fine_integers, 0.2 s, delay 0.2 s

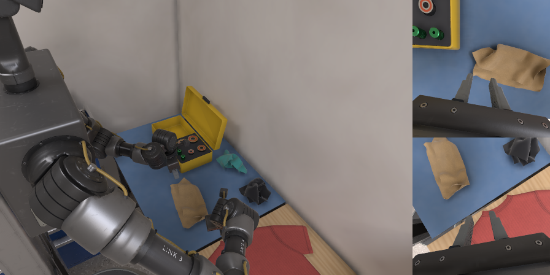R 475 -192 143, 24 35 -91, 93 -36 11, 33. L 458 142 112, 17 0 -98, -18 -98 -3, 34. Base. Camera 88 -672 1072, 41 64 -65, 85 -52 3
47521,-19171,14318,-23988,-16789,-6125,3348,45821,14201,11202,-30992,2799,-2729,3448,0,0,0

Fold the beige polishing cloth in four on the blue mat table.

47105,-18411,13947,-23738,-17467,-5886,3349,45753,14337,11012,-30793,4429,-2605,3448,1,1,1
